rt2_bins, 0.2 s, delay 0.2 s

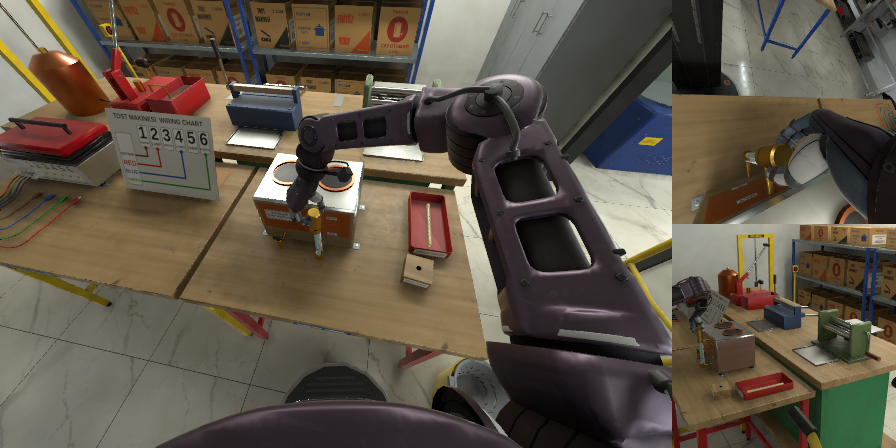R 481 46 231, 16 -26 -95, -49 82 -30, 28, tips 13 18 104, 20 59 105, 5 59 105, -8 34 50, -17 33 45. Base. Camera 127 -3 650, 61 -1 -79, -2 -100 0

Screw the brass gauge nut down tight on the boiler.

0 129 128 128 128 128 37 212 128 128 128 128 128 128 128 128 128 128 129 127 128 128 128 128 128 128
